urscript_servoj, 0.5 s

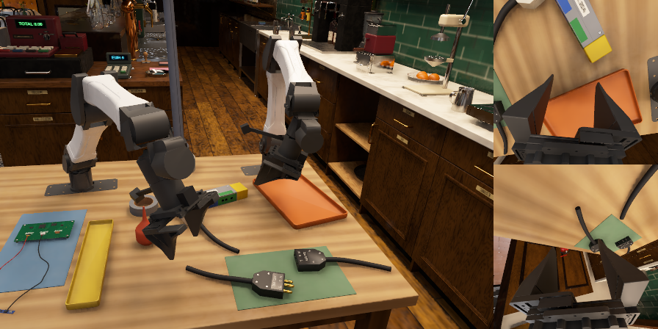R joints 24 44 53 59 76 -15, 517 -64 90, 27 38 -89, -68 73 10, 75. L joints 6 -3 119 66 71 66, 273 185 92, -8 -31 -95, -87 48 -9, 75. Camera 1143 -135 565, -86 28 -43, 29 96 4
servoj([0.4202, 0.7626, 0.9204, 1.0333, 1.3336, -0.2568]) # right
rq_move(0) # right
servoj([0.1021, -0.0530, 2.0842, 1.1558, 1.2455, 1.1483]) # left
rq_move(0) # left

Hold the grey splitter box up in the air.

servoj([0.4922, 0.9857, 0.6692, 0.9229, 1.2561, -0.3862]) # right
servoj([0.2230, -0.2832, 2.3637, 1.0037, 1.1680, 1.6184]) # left
